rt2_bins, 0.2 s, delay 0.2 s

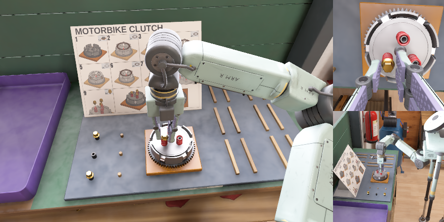R 596 148 120, 0 0 -100, 4 -100 0, 21. Camera 225 178 590, 69 -7 -72, -10 -100 0

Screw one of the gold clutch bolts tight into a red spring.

0 128 128 128 128 128 210 209
